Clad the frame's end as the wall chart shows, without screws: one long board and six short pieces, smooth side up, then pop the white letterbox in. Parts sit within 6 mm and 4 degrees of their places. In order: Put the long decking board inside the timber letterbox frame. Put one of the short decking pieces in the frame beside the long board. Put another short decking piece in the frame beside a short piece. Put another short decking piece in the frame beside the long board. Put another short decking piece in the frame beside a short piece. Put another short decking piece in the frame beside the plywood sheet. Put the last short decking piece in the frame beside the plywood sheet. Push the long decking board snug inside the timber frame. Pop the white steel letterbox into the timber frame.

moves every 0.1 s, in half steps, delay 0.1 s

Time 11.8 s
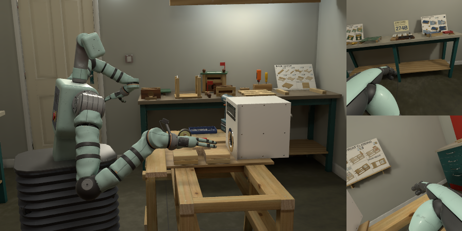C512 R527605580559533574579494439081t513469589i518610590m503611591e424629533 L405597790476579557592500539081t513531589i517390590m503389591e378530752

hold
hold
R500496502500500498500
R503488513499496494500
R509474533495490487500
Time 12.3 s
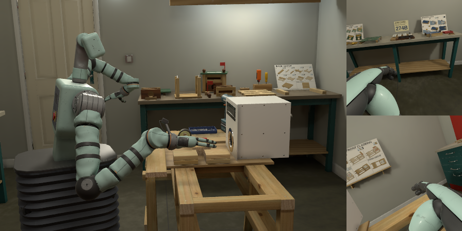C512 R527604580559532574579494439081t513469589i518610590m503611591e424629533 L405597790476579557592500539081t513531589i517390590m503389591e378530752

R512458556491484477500e545496502
R514444579487476466500e559492501
R509428600485470458500e572488506
R501414619481466447500e586482510
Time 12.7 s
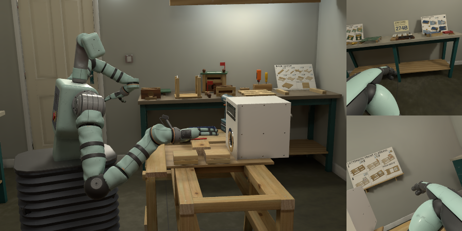C512 R529596593555528578583476450081t513469589i518610590m503611591e433628534 L405597790476579557592500538081t513531589i517390590m503389591e378530752

R485406636475462435500e597472513
R462402647471456424500e605460517
R438404654465452415500e611446518
R411416653462452404500e614430521
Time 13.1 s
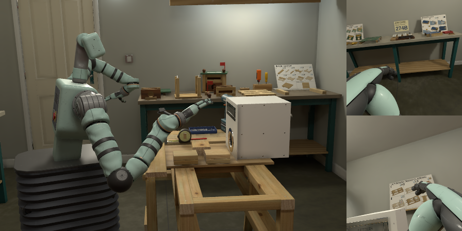C512 R526577623543520588571432481081t513469589i518610590m503611591e454623537 L405597790476579557592500538081t513531589i517390590m503389591e378530752

R391438642461450395500e610414520
R379468625457446388500
R378504600452446381500
R393540569448446380500
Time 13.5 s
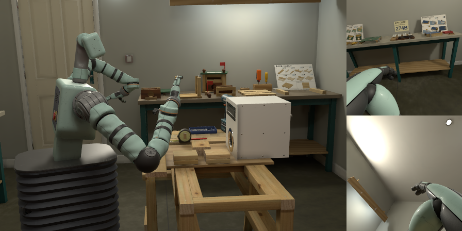C512 R503564655526522594501403522081t513469589i518610590m503611591e478605543 L405597790476579557592500538081t513531589i517390590m503389591e378530752

R419570534446444380500
R447588499444440383500
R469592475442436391500
R480584459442430401500e528380539
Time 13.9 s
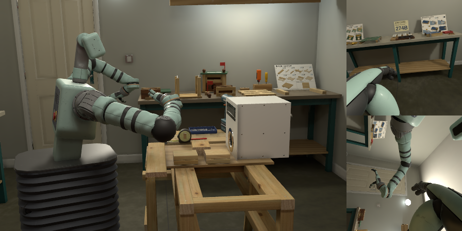C512 R484579664515540591417456533081t513469589i518610590m503611591e492577546 L405597790476579557592500538081t513531589i517390590m503389591e378530752

R482572449441422413500e525388555
R486556442439416425500e520392570
R500538436436418435500e512398578
R515514432433426442500e501396580
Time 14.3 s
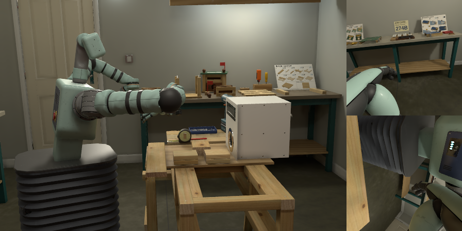C512 R480596653503568574405525482081t513469589i518610590m503611591e497554556 L405598790476579557592500538081t513531589i517390590m503389591e378530752

R528492426431436450500e491402580
R539470427432450456500e480406573
R542450429433464461500e472410563
R538436437438476466500
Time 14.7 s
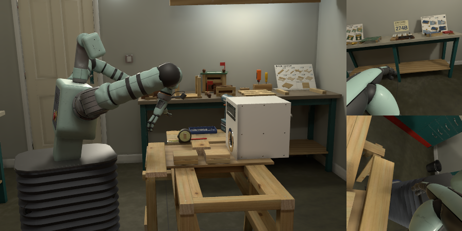C512 R487597637507593536440533427081t513469589i518610590m503611591e495533570 L405598790476579557592500538081t513531589i517390590m503389591e378530752

R530430445445486470500
R522430454453494473500
R514434462462498479500e465448531
R509442469471502483500e473464523
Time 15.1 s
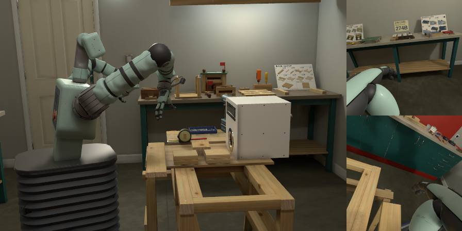C512 R495583624526596499455511411081t513469589i518610590m503611591e486516579 L405598790476579557592500539081t513531589i517390590m503389591e378530752

R503454478478504487500e477472520
R501468484486504491500
R500484490491502494500
R499494496
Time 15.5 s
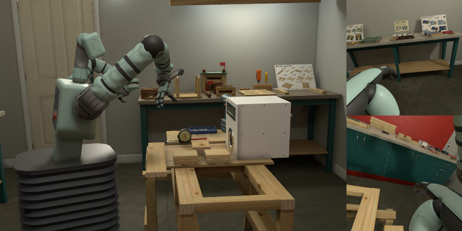C512 R497573619535592483454501411081t513469589i518610590m503611591e481509581 L405597790476579557592500539081t513531589i517390590m503389591e378530752

R498496498
hold
hold
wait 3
R499498496
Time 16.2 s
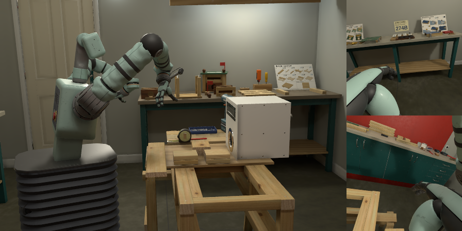C512 R497572619536591481454500411081t513469589i518610590m503611591e480508582 L405598790476579557592500539081t513531589i517390590m503389591e378530752

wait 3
B499498505
B497495517
B494491533
B491486546
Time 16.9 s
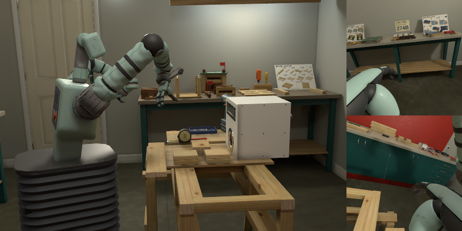C512 R497573620536591482456500410081t513469589i518610590m503611591e481508583 L401598790475579556591500541081t513531589i517390590m503389591e375530751

B489482557
B488480565
R499498496 B487480569
B487480568
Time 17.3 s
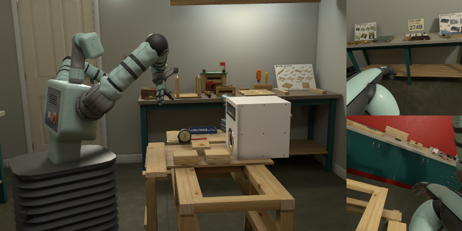C512 R494572630539591488472500404081t513469589i518610590m503611591e485508591 L372597781466579551583500555081t513531589i517390590m503389591e352530739

B488480564
B490482557
B492486546
B494491532
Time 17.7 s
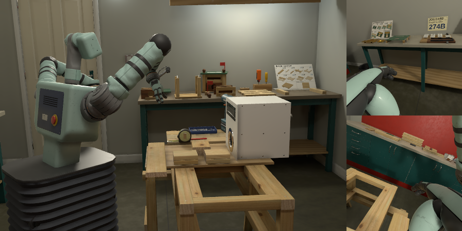C512 R490572642541591496491500400081t513469589i518610590m503611591e489508602 L340597766457579544571500570081t513531589i517390590m503389591e330530721

B497495517
hold
hold
hold
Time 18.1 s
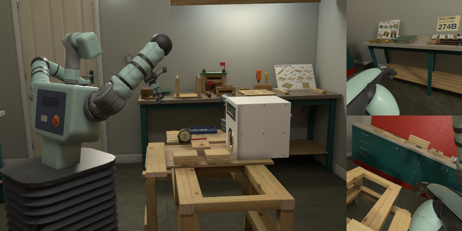C512 R488572646541591499497500400081t513469589i518610590m503611591e489508606 L331597760454579541566500575081t513531589i517390590m503389591e323530715

hold
R499494494i500499501m500499501
R497480497500504500500t500506505i500493505m500494505
R496466501500508500500t500511508i500488509m500488509
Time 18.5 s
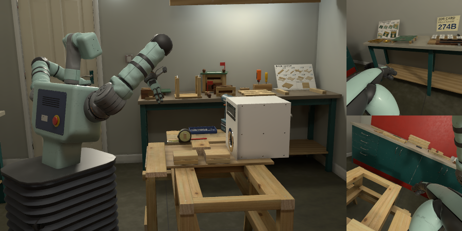C512 R488572646541591499497500400081t513469589i518610590m503611591e489508606 L331597761454579541566500575081t513531589i517390590m503389591e323530715

R493468503500518500500t500511508i500489508m500489508
R493478503500528500500i500495504m500495504
R493488503500532500500t500503503m500499500
R493496503500534500500t500504502i500492503m500496501
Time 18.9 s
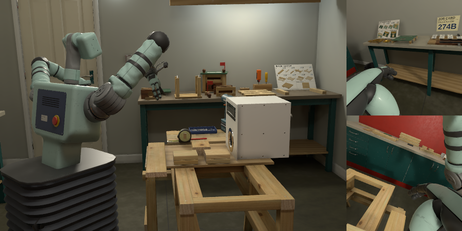C512 R487566647540591493483500401081t513479597i518599598m503600599e486506607 L331598761454579541566500575081t513531589i517390590m503389591e323530715

R494498501500536500500t500495497i500498501m500498501
R494498501500536500500t500499499
R493498503500534500500t500506502i500496502m500498501e500506508
R493496503502534500500t501519506i500487504m500493501
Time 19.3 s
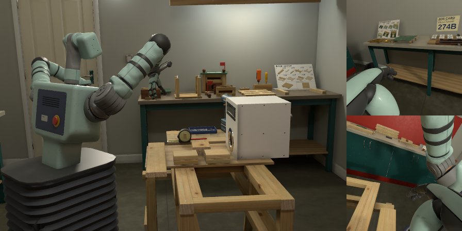C512 R485566648537591482458499409081t513479597i518596600m503598600e487508609 L331598761454579541567500575081t513531589i517390590m503389591e323530715

R493496503502536498500t500500501i500502499m500501500
R496498501500536500500t500494498m500503500
R496500501500536500500
R496498501500536500500m500501500
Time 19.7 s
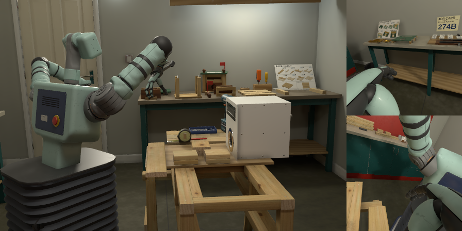C512 R483566649531591473435500424081t513485601i518594601m503597601e489511610 L331598761454579541566500575081t513531589i517390590m503389591e323530715

R494498501500534500500
R494498501502534500500
R494498501502536500500
R496500501500536500500
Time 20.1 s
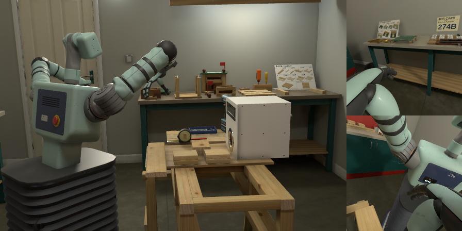C512 R482566649523591466417500444081t513481599i518597599m503598601e494515608 L331598761454579541566500575081t513531589i517390590m503389591e323530715

R496500501500536500500
R494500501500536500500
R494506501502534500500
R494520499502534500500
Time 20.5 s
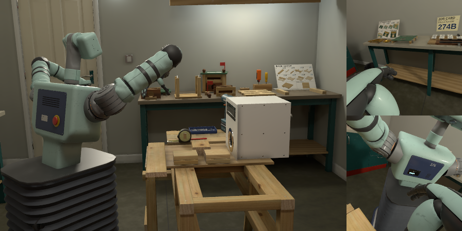C512 R480566650513591461405501470081t513481599i518597599m503598601e499520605 L331598761454579541566500575081t513531589i517390590m503389591e323530715

R496552499500528502500
R496582499500520502500
R498596500502512500500
R498600498
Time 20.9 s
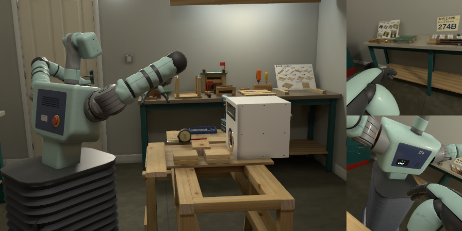C512 R479577651504591459401500490081t513481599i518597599m503598601e504527603 L331597761454579541566500575081t513531589i517390590m503389591e323530715

R498600498502502500500
R498600498
R498600498502502500500
R498598498
